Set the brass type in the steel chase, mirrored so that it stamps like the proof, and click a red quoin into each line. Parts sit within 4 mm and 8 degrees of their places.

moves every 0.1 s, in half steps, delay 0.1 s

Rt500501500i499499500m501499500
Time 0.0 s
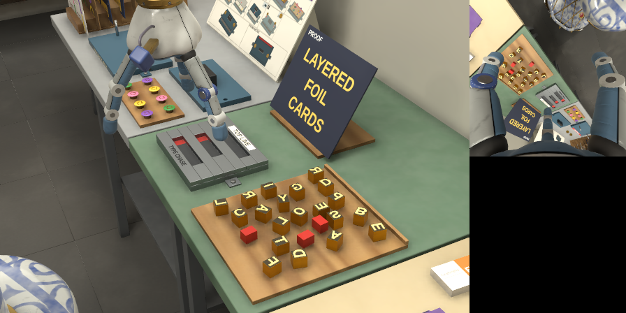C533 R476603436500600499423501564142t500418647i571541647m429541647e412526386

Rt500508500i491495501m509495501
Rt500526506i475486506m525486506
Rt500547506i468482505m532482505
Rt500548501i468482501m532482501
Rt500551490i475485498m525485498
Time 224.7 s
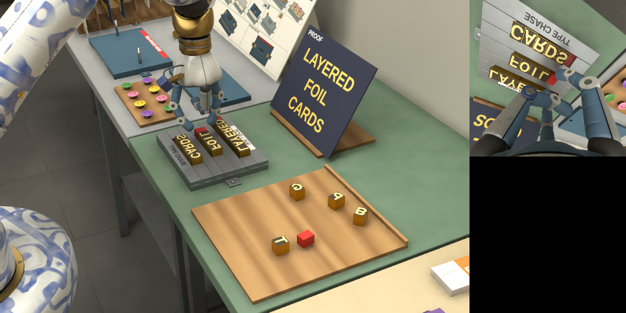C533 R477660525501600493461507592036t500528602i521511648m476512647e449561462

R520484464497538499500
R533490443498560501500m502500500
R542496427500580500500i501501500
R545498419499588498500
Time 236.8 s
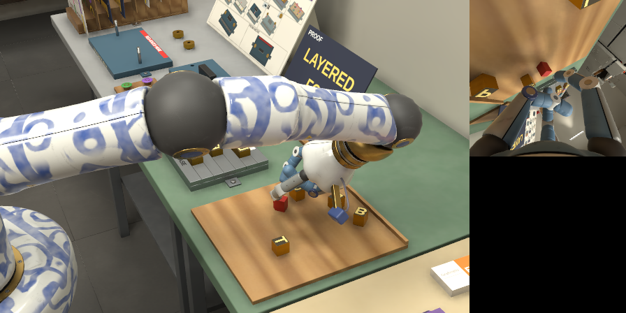C533 R515662470445573540427435518031t500528603i518510646m482511647e482589407

R500524500
R500524500
R500518500
R500512500
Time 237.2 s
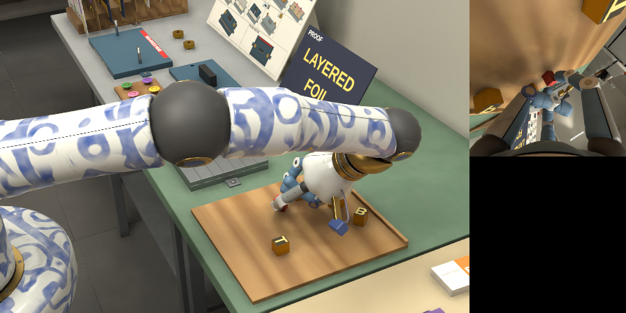C533 R515668470445573540427435518031t500528603i518510646m482511647e483592408

R498506501
hold
R500500500
hold
Ri494497501m507496500
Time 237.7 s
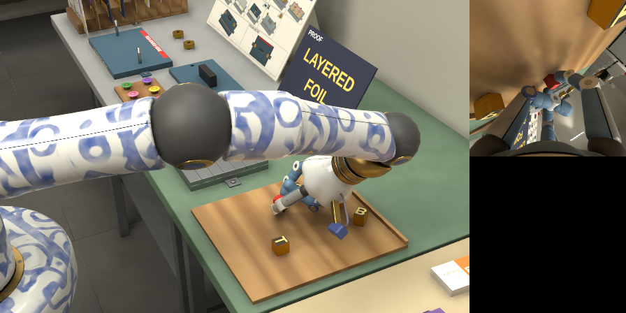C533 R515669470445573540427435518031t500528603i518510646m482511647e483593408

hold
Ri494497500
Ri494497499m504498499
Ri491495497m506497498
Ri489494496m509497497
R500500500i488494494m511496495
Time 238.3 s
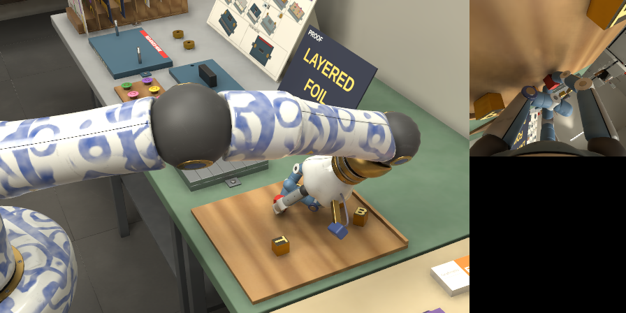C533 R515669470445573540427435518024t500528603i514507648m485507648e483593408

Ri488495494m514497494
Rm515498494
hold
hold
R500496500
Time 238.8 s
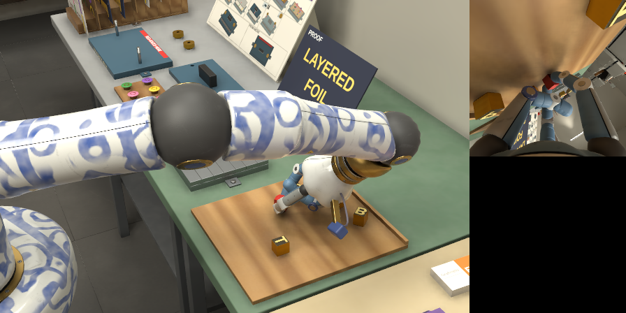C533 R515669470445573540427435518023t500528603i514506648m486506647e483593408

R500488500
R498482501496500491500
R494478502492500481500
R492478501492500475500
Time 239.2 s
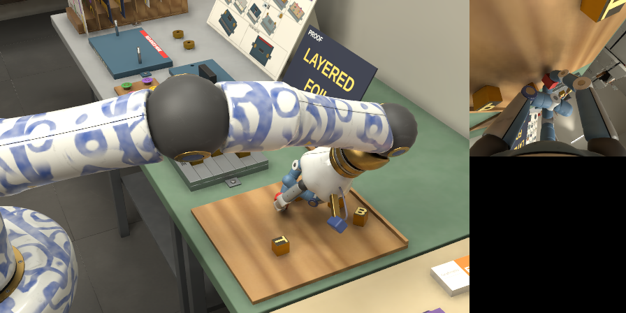C533 R515666470448576538424438519022t500528603i515504648m488506647e482590407

R492482501491500471500
R492486501489498468500
R490490502488498466500
R488492503487500462500
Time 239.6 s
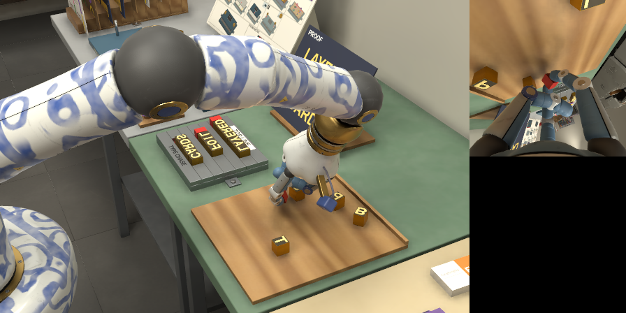C533 R514663470466589532412458522022t500528603i515504648m488507647e477574406

R487494505483500459500
R485496506483500457500
R485496506482500456500
R486496503482500456500
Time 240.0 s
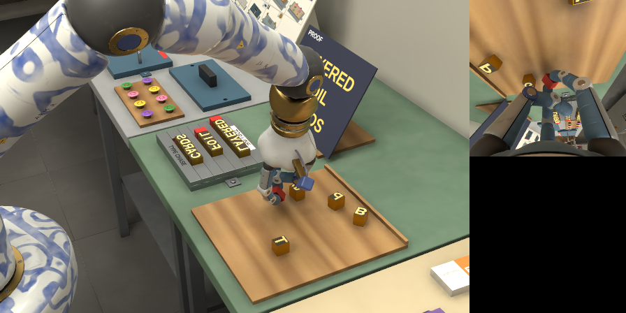C533 R512663471495598520404490526022t500528603i515504648m488507647e467558410

R484498504480500456500
R484500504480502456500
R485500506480502456500
R487500505480502456500
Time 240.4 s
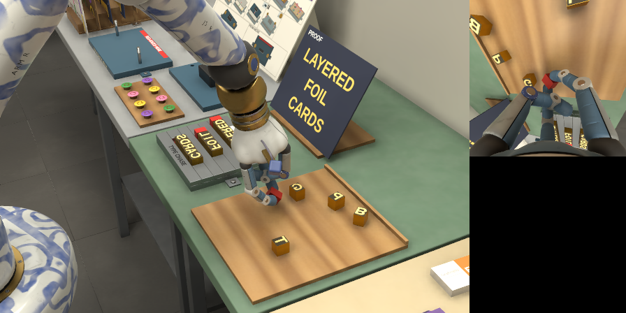C533 R509662471527596506406525525022t500528603i515504648m488507647e453545425

R487500505481502458500e429490600
R490502506482504462500
R495504504483504464500
R497504503484504466500
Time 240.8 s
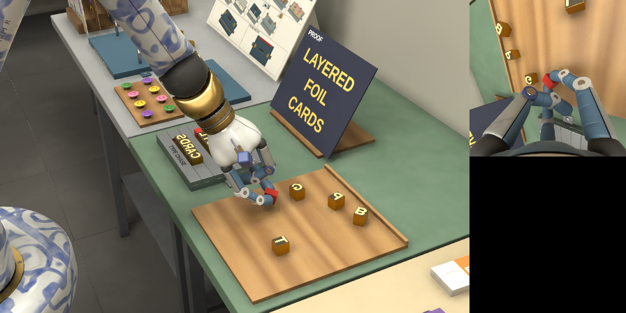C533 R507663472553585494418553521022t500528603i515504648m488507647e438542445

R497506503485502467500
R499506503486502471500
R499506503490502476500
R499502503494502485500
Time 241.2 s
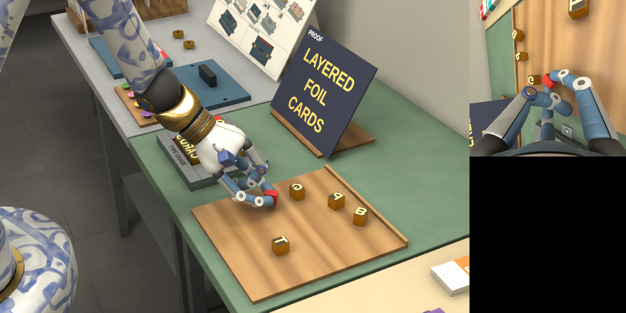C533 R507664472570570485432571515022t500528603i515504648m488507647e434546457

hold
hold
R502504499
R500510500
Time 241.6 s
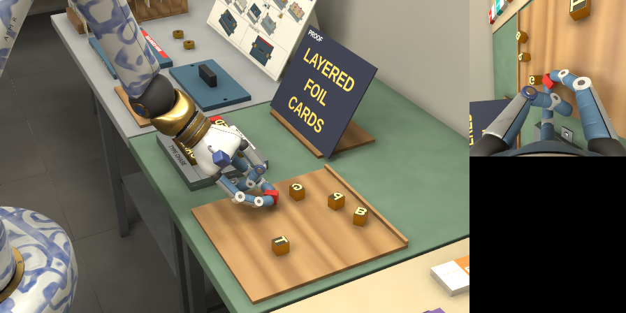C533 R507664473573567484435575515022t500528603i515504648m488507647e434548460

R500510500
R500510500
hold
R500504500
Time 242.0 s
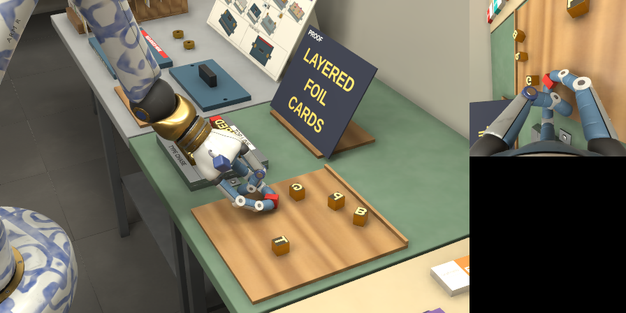C533 R507666473573567484435575515022t500528603i515504648m488507647e435550461

R500502500
hold
hold
Ri506504500m494503500
Rt500500498i505504499
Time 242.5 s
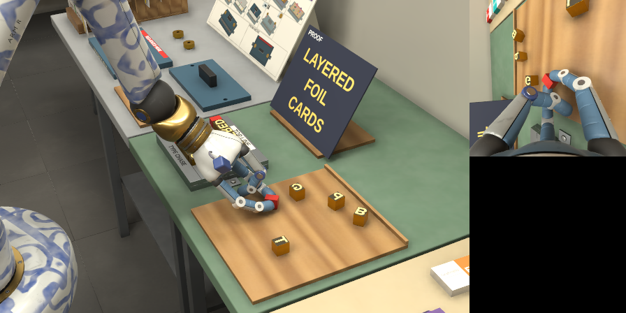C533 R507666473573567484435575515022t500528603i515503647m488506647e435550462

Ri505504499m495504499
Ri507505500m494504500
Ri503504500m495504500
Rt500500501i501504500m496502500
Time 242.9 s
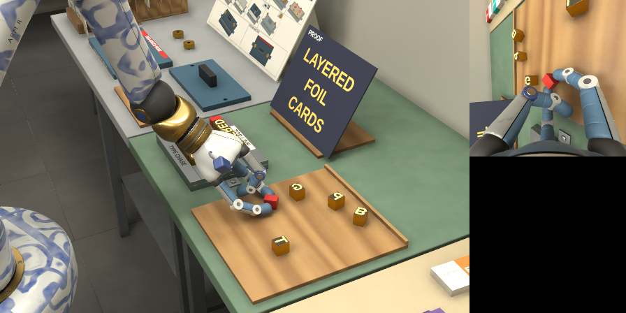C533 R507667473573567484435575515031t500528601i521508646m483510646e435550462

Rt500500502m498501500
Ri499502500
hold
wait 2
R499490498
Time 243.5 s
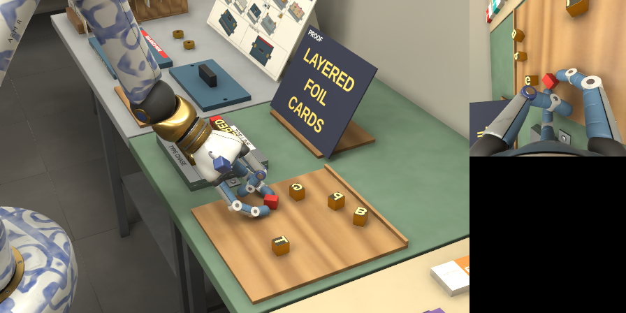C533 R507667473573567484435575515035t500528603i521512647m479512646e435550462

R499480498
R500470500502502499500
R500468500503506501500
R499474498506514500500
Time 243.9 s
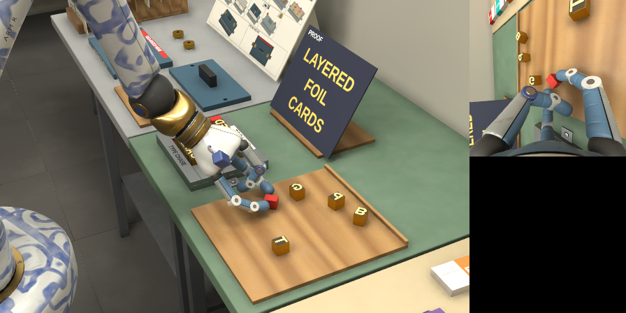C533 R507662472573567483435575516035t500528603i521512647m479512646e432546458

R502482499514528498500
R503490497525548498500
R502496495535566501500
R502500495541574505500
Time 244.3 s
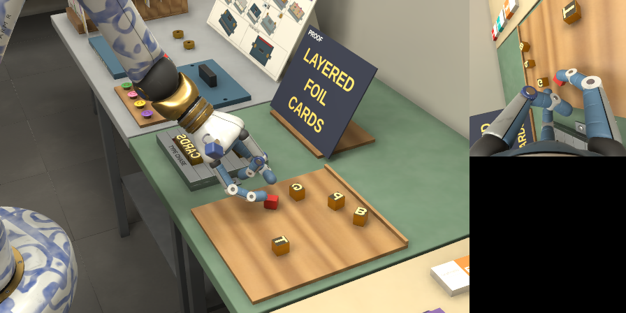C533 R507658471567569474444571543035t500528603i521512647m479512646e433546457

R503502497543574511500
R504500494545572516500
R504500494546568522500
R503500492548566528500
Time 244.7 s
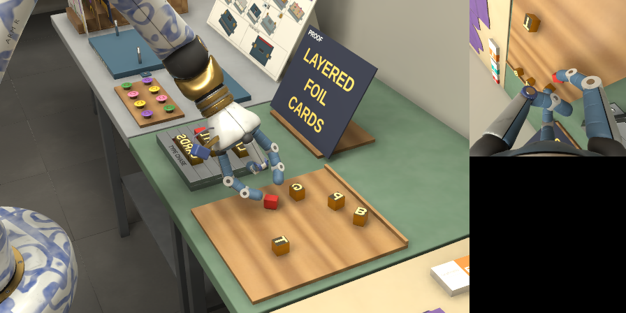C533 R507659470548582467471550582035t500528603i521512647m479512646e438546454

R505500491550564532500
R505502491547556535500
R504502494544548534500
R502502495532534526500
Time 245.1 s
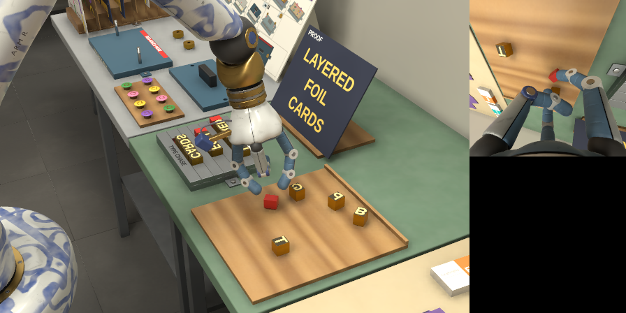C533 R507660469515597484508515598035t500528603i521512647m479512646e447546441

R502500495520520518500
R501500497510508509500
hold
hold
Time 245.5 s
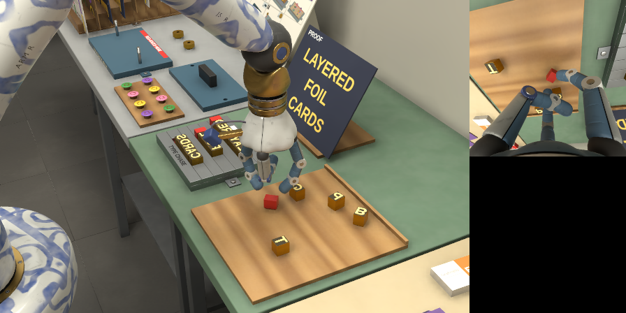C533 R507660469500600499525501597035t500528603i521512647m479512646e453547434

hold
R500500500
R500504500
R500512500500502500500
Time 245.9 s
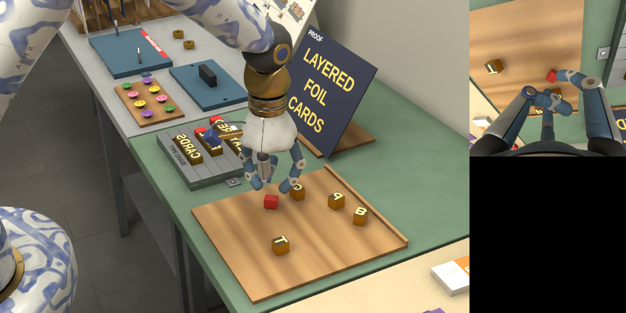C533 R507660469500600499525500597035t500528603i521512647m479512646e453547433

R502520499
R503522501
R501518502
R500512500
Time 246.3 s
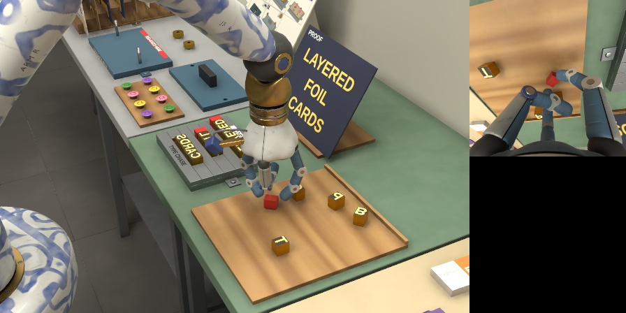C533 R507664469500600499526501597035t500528603i521512647m479512646e455549434

R499508498
hold
hold
hold
Ri494496500m506497500
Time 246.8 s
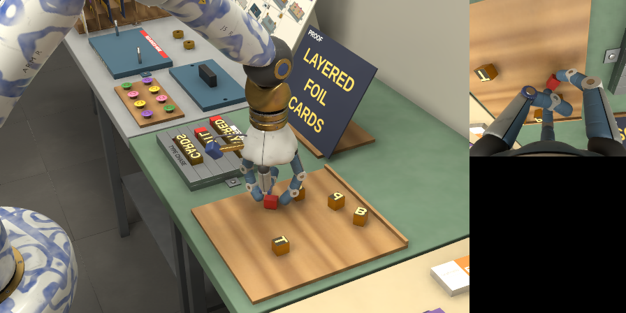C533 R507666469500600499526501597035t500528603i521512647m479512646e455550435

hold
hold
Ri495498500m504498500
Ri493498499m506497499
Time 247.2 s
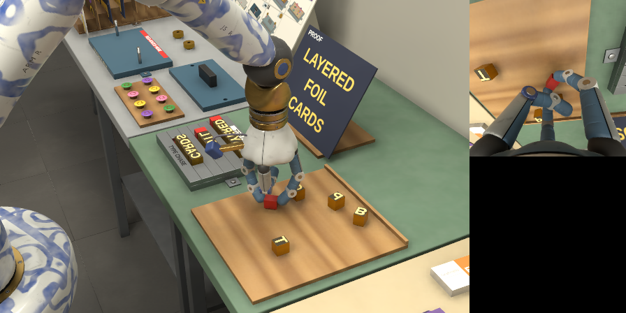C533 R507666469500600500526500597030t500528603i518509647m482510647e455550435

Ri490498498m508496498
R500500500i489498496m510496497
Ri488498495m512496496
Ri488500495m513498494
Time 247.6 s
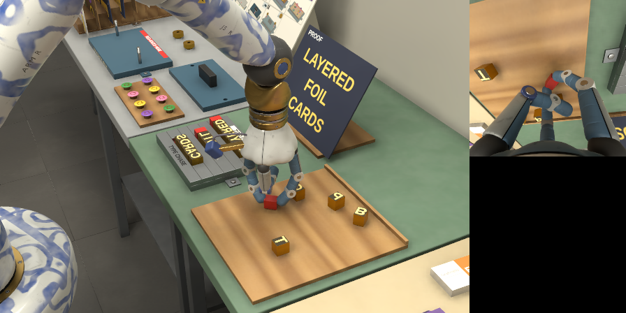C533 R507665469500600500526500597028t500528603i516508648m483508648e455550435

hold
hold
R500484500
R500468500
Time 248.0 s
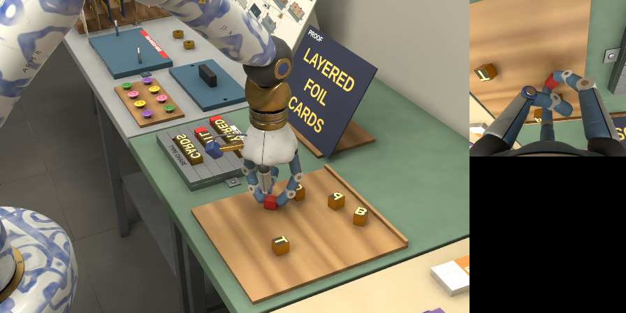C533 R507665469500600499526501597027t500528603i517509648m484507647e455550435

R498460501
R496462506500498500500
R484470519500492500500
R471480535500486500500
